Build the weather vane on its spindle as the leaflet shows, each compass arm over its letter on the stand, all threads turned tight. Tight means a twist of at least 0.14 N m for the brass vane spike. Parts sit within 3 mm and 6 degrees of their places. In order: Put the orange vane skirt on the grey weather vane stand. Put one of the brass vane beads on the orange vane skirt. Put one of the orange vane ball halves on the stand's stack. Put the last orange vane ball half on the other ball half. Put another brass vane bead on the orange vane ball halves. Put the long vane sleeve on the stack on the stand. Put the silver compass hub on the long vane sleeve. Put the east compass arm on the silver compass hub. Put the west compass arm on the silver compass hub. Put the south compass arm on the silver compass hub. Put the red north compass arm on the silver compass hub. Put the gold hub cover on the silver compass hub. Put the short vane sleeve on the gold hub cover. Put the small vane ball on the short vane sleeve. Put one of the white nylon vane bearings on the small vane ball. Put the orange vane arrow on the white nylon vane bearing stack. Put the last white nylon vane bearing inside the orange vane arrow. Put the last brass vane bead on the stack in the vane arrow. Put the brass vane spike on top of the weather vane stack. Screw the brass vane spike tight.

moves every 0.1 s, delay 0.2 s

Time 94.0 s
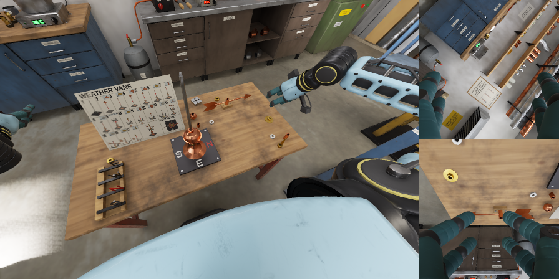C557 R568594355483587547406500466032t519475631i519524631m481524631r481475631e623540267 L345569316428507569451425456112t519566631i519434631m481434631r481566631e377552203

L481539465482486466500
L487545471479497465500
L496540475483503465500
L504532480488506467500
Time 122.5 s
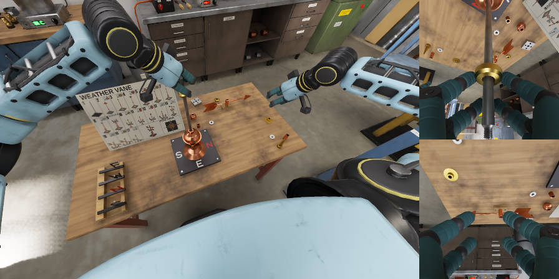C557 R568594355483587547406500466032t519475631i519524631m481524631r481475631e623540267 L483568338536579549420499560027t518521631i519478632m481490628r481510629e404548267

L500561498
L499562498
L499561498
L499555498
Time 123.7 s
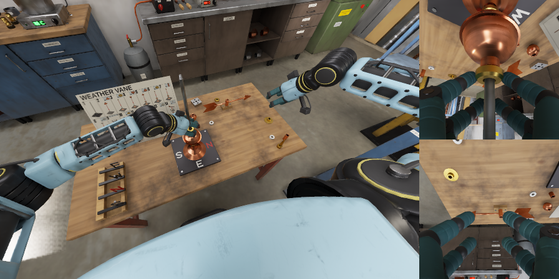C557 R568594355483587547406500466032t519475631i519524631m481524631r481475631e623540267 L483614337541574553421500561028t518522632i519478632m481490628r481510629e401572259

Lt500506499i500494499m500485502r500515502
Li500497499m500487502r500513502
Lm500492501
Lt500499500
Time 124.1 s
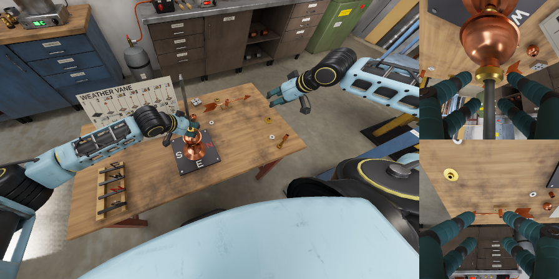C557 R568594355483587547406500466032t519475631i519524631m481524631r481475631e623540267 L483614337540574553420500561044t518530632i519470632m481479630r481522630e402572259

hold
Lr500501500
Lm500499500r500501500
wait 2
R511507499500505500500t500502500i500498500m500497500r500503500 L491493488
R523516499499511500500t500505499i500494499m500493499r500507499 L483486477
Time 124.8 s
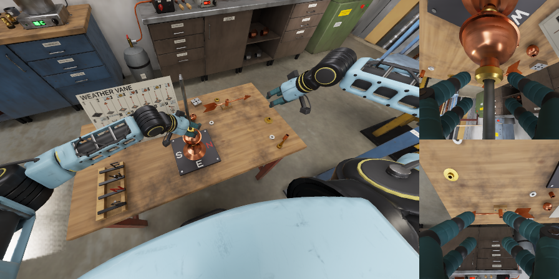C557 R568594355483587547406500466032t519475631i519524631m481524631r481475631e623540267 L483614337540574553420500561043t518529631i519470631m481471631r481529631e402572259

R535527499498516500500t500502500i500498500m500498500r500502500 L474480469500499500500
R540534499498519499500t500505499i500493499m500494499r500506499 L467477469500498500500
R541539500498519499500t500499501i500501501m500502501r500499501 L458475478499494501500e471480472
R540543500498519499500 L450474488498491501500
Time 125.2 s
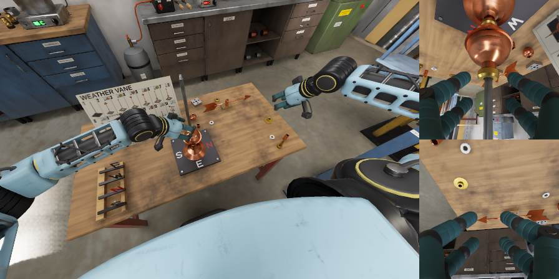C557 R577601355489587547402499479026t519478631i519521630m481520631r481479631e623539265 L477609330540574554420500560043t518529631i519470631m481471631r481529631e396570254

R538545500499518499500 L445474497497488501500
R537547499499517499500t500499500m500502500r500498500 L442473500497486501500
R535548499499516500500 L441474501497485502500
R533549499499516500500 L440474500497484502500
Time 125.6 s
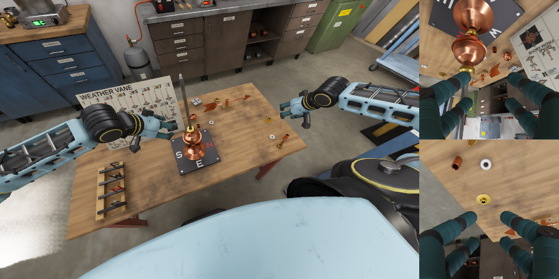C557 R592617356500589546400500502027t519478632i519521631m481522631r481479631e623539266 L459600326533576556414500550043t518529631i519470631m481471631r481529631e386563244

R531549499499515500500 L440477497496484501500
R528548499499513499500 L439479493496484501500
R523541499499511499500 L438482489497484501500
R517531498499508499500 L439485485497483501500
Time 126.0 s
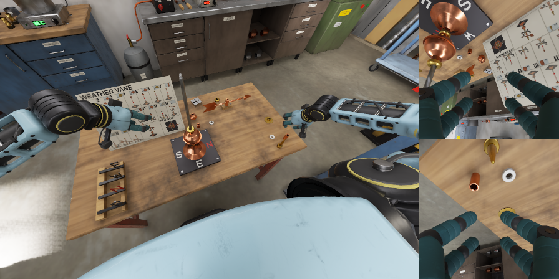C557 R604635356509589544402499521027t519478631i519522631m481522631r481478631e622542271 L438591326521578558406500533043t518529631i519470631m481471631r481529631e381557234

R509518498500505500500 L440489479497483501500
L441492474496483501500
R501501499 L442497469496484501500
L444500466496484500500
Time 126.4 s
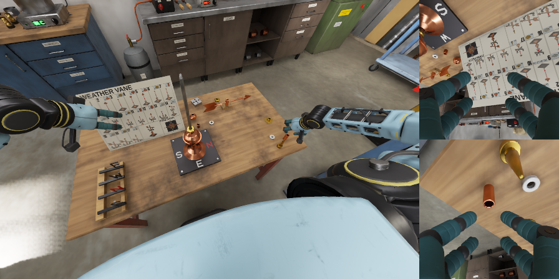C557 R610645356513590542404500530027t519478631i519522631m481522631r481478631e621547276 L417586320508581558401500514043t518529631i519470631m481471631r481529631e377553222

L447504463497484500500
L450507460497484500500
L453509457496485500500
L454510456496485500500
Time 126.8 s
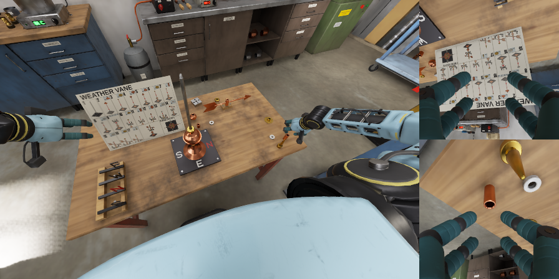C557 R610646356513590542405500530027t519478631i519522631m481522631r481478631e621547276 L397587309497583556400501494043t518529631i519470631m481471631r481529631e377550207

L455511455496486500500
L457512457497486500500e513489462
L464510463497488500500e512493469
L472508471498491500500
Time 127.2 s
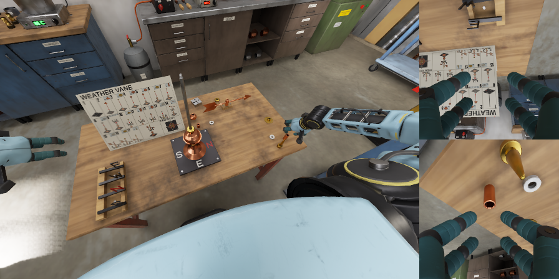C557 R610645356513590542405500530027t519478631i519522631m481522631r481478631e621547276 L380591293488585551403500476043t518529631i519470631m481471631r481529631e380545191

L483504482499494500500
L492502491499497500500
hold
hold
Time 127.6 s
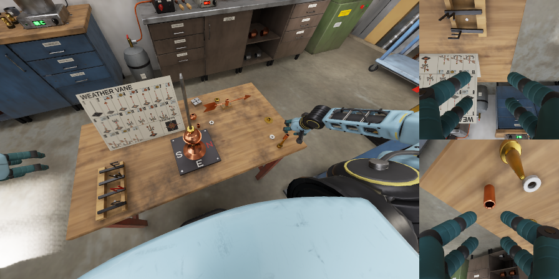C557 R610645356513590542405500530027t519478631i519522631m481522631r481478631e621547276 L371593284483586548406500466043t518529631i519470631m481471631r481529631e384543181

hold
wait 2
L501499500
hold
hold
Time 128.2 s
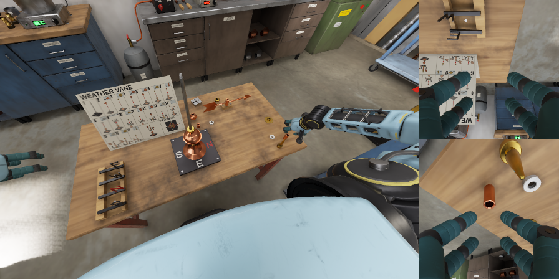C557 R610645356513590542405500530027t519478631i519522631m481522631r481478631e621547276 L371593284483587547406500466043t518529631i519470631m481471631r481529631e384543181

hold
R500506500507500497500
R500512501515500494500
R499518501519500493500
